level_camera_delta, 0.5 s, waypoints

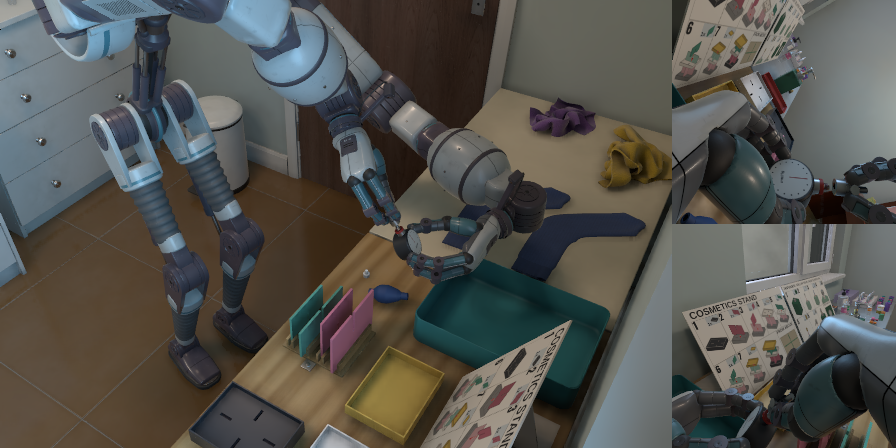R 98 788 954, 48 83 -29, -23 -20 -95, 3, tips 22 46 153, 34 69 155, 9 71 155. L 157 857 936, -100 1 7, 7 -26 96, 47, tips 22 -23 153, 31 -93 155, 6 -89 154. Camera 1769, 0 65 76, 100 0 0

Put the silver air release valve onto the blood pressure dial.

R501502500500500500497t502509497i498493497m500496498 L500499500500500500485t504462489i499526494m501512496
